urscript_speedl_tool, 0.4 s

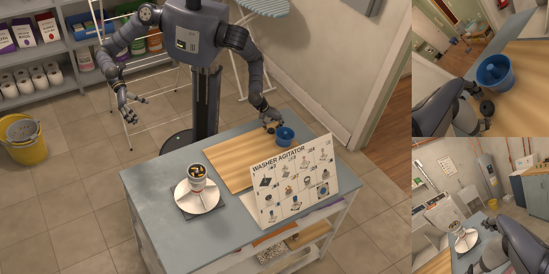R -265 1165 1233, 84 47 -27, -30 0 -95, 96, tips 15 -12 123, 21 106 124, 4 106 125, -13 107 122, -28 104 102. L 366 1414 1380, 0 100 0, -100 0 -6, 45, tips 15 -17 124, 24 -77 125, 6 -78 125, -10 -41 66, -22 -39 60. Base. Camera 1455, 1 73 68, 100 -2 0

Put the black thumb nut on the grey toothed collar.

speedl(in_tool([0.000, 0.000, 0.000, 0.00, 0.00, 0.00]), a=5) # right
rq_move(0) # right
set_thumb([0.000, 0.000, 0.000]) # right
set_index([0.000, 0.000, 0.000]) # right
set_middle([0.000, 0.000, 0.000]) # right
set_ring([0.000, 0.000, 0.000]) # right
set_little([0.000, 0.000, 0.000]) # right
speedl(in_tool([0.001, -0.001, 0.030, 0.00, 0.00, 0.00]), a=5) # left
rq_move(164) # left
set_thumb([0.002, -0.014, 0.000]) # left
set_index([0.000, 0.014, 0.000]) # left
set_middle([0.000, 0.017, 0.000]) # left
set_ring([0.000, 0.000, 0.000]) # left
set_little([0.000, 0.000, 0.000]) # left
set_base([0.000, 0.000, 0.000])
